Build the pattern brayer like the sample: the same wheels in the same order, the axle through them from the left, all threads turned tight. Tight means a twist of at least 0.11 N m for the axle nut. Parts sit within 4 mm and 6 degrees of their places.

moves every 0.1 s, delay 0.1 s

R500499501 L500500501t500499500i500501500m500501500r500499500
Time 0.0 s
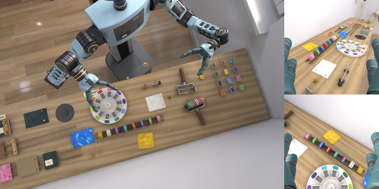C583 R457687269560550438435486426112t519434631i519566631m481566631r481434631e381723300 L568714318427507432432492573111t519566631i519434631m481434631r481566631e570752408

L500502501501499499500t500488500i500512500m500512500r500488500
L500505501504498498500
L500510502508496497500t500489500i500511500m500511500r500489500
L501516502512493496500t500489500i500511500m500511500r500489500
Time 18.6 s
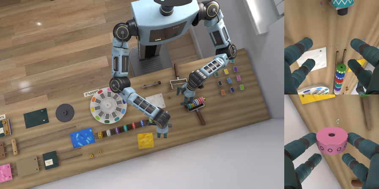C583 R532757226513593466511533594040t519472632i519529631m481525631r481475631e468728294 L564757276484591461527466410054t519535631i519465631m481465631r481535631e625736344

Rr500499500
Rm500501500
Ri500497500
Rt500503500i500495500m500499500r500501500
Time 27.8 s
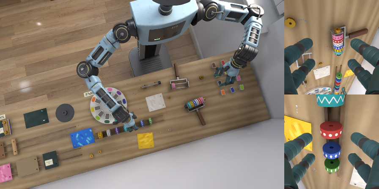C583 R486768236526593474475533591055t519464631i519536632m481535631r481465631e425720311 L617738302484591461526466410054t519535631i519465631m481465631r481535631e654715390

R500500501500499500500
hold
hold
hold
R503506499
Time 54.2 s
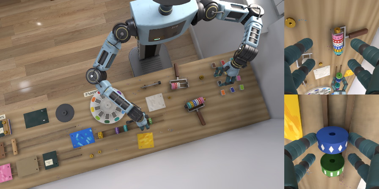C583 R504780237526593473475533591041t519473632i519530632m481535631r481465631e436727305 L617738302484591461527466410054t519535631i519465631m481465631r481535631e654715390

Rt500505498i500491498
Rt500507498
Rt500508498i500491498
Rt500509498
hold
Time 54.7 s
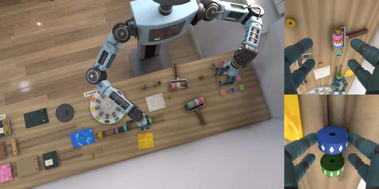C583 R504780237526593473475533591039t519474631i519529631m481535631r481465631e435727305 L617738302484591461526466410054t519535631i519465631m481465631r481535631e654715390

hold
R499491501
R500481502
R504467505
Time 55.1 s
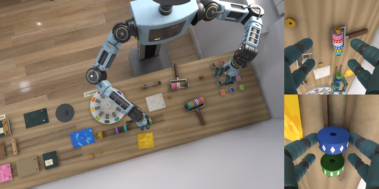C583 R504779237526593473475533591039t519475631i519530631m481535631r481465631e435727305 L617738302484591461526466410054t519535631i519465631m481465631r481535631e654715390

R509458510
R520455521501501501500
R531458531501502501500e509490490
R542468541502503501500e515494488
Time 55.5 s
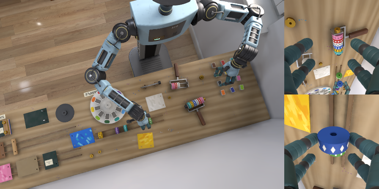C583 R507768239525593473475533591039t519475631i519530631m481535631r481465631e435724304 L617738302484591461526466410054t519535631i519465631m481465631r481535631e654715390

R549479547502503500500e520498487
R552488551502504500500
R553494553502504500500
R553497553502504500500
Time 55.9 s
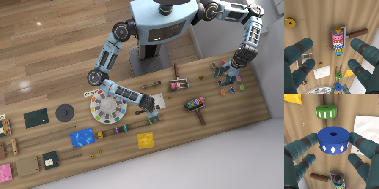C583 R521760253524594474478531592039t519475631i519530631m481535631r481465631e440722300 L617738302484591461527466410054t519535631i519465631m481465631r481535631e654715390

R553499553502503500500
R553499553502503500500
R554499552502503500500
R554500553502504500500
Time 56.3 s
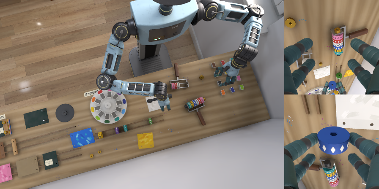C583 R538759269522594475482530594039t519475631i519530631m481535631r481465631e452725296 L617738302484591461526466410054t519535631i519465631m481465631r481535631e654715390

R553500553502504500500
R552502553
R551505551502503500500
R547510547
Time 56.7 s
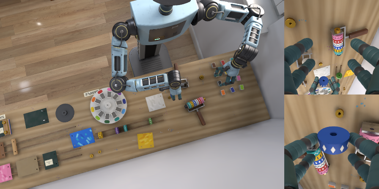C583 R555760286520595475486528595039t519475631i519530631m481535631r481465631e470728294 L617738302484591461527466410054t519535631i519465631m481465631r481535631e654715390

R541514541501502499500
R530515532
R521513523
R511509513
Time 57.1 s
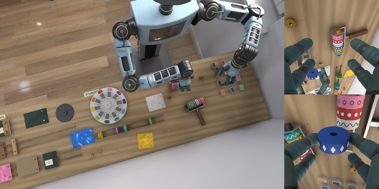C583 R569764299520595476488527596039t519475631i519530631m481535631r481465631e486730296 L618738303484591461527466410054t519535631i519465631m481465631r481535631e654715390

hold
R501501503
hold
hold
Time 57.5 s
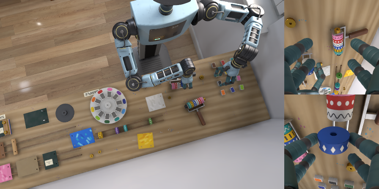C583 R572766302520595476488527596039t519475631i519530631m481535631r481465631e489731297 L617738302484591461527466410054t519535631i519465631m481465631r481535631e654715390

hold
hold
hold
R498499500
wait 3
R498506500
R498513500
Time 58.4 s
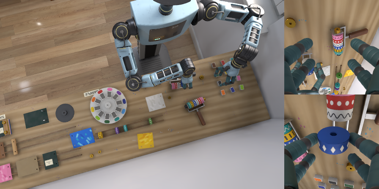C583 R572766302520595476488526596039t519475631i519530631m481535631r481465631e489731297 L617738303484591461527466410054t519535631i519465631m481465631r481535631e654715390

R498519500500500499500
R498523500
R497524500
R497524499500500499500
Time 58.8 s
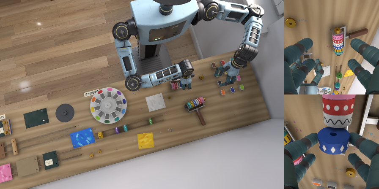C583 R572773302521595476488526596039t519475631i519530631m481535631r481465631e487734298 L617738302484591461527466410054t519535631i519465631m481465631r481535631e654715390

R495519499
R494514500
R495507500500500499500
hold
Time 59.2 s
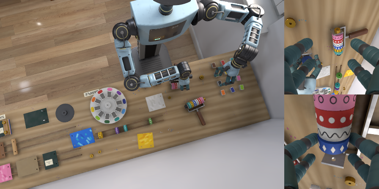C583 R571778301522595476488527596039t519475631i519530631m481535631r481465631e485736299 L617738302484591461527466410054t519535631i519465631m481465631r481535631e654715390

hold
hold
hold
Rt500499501i500496500
Rt500499500i500499500
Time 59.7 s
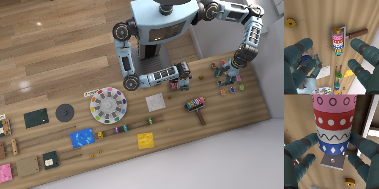C583 R571779301522595476489526596039t519475631i519530631m481535631r481465631e484736299 L617738303484591461527466410054t519535631i519465631m481465631r481535631e654715390

Ri500501500m500501500r500499500
Rt500498499i500503500m500504500r500496500
Rt500496500i500505500m500505500r500495500
R499498501m500501500r500499500
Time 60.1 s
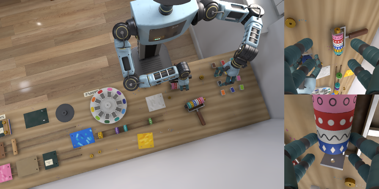C583 R571778301522595476489526596043t519473631i519532632m481536631r481463631e484736299 L617738302484591461527466410054t519535631i519465631m481465631r481535631e654715390

R499491501t500494500i500502500m500498500r500502500
R498482501t500495500r500503500
R494469502
R488460501
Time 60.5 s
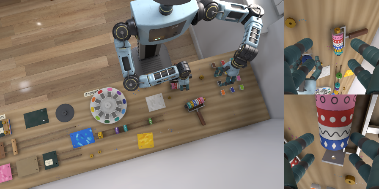C583 R570775301522595476489526596052t519467631i519535632m481536631r481464631e484735298 L617738302484591461527466410054t519535631i519465631m481465631r481535631e654715390

R474458493t500499500
R460461483500499500500
R448471473499498500500
R440481467
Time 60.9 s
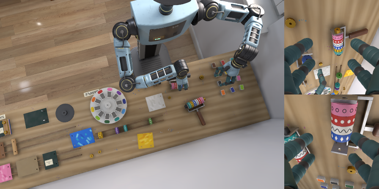C583 R563763299523595476488527596053t519465631i519535632m481535631r481464631e480731296 L618738303484591461527465410054t519535631i519465631m481465631r481535631e654715390

R437489464499498501500
R435495463499498501500
R435498463499498501500
R434499463499498501500
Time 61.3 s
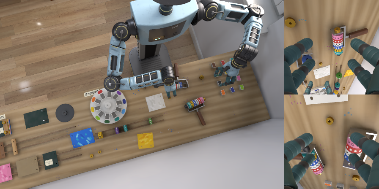C583 R543759287523594476486527595054t519465631i519535632m481535631r481464631e460728295 L617738302484591461527465410054t519535631i519465631m481465631r481535631e654715390

R434499463499498501500
R434499463498498501500
R435500463
R435499463498498500500
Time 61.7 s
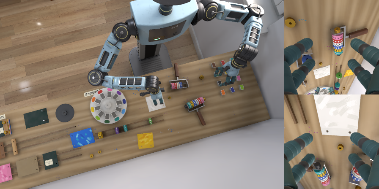C583 R523759275523594476483528594054t519465631i519535632m481535631r481464631e439724302 L617738302484591461527465410054t519535631i519465631m481465631r481535631e654715390

R435500463
R435499463499498500500
R435499463499498501500
R436499463498498501500
